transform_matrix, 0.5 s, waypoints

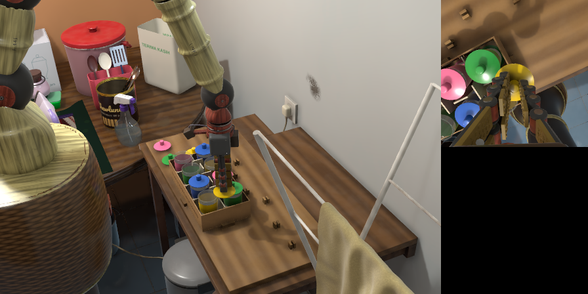R 511 22 172, 1 0 -100, -29 -96 0, 13. Base. Camera 253 -1132 1085, 18 81 -56, 97 -25 -5
matrix: 0.957 -0.290 0.005 0.511 -0.290 -0.957 -0.003 0.022 0.006 0.001 -1.000 0.172; gripper: 0.013
base: 0.000 0.000 0.000

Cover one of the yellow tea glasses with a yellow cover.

matrix: 0.957 -0.290 -0.005 0.471 -0.290 -0.957 0.002 0.058 -0.005 0.000 -1.000 0.167; gripper: 0.008
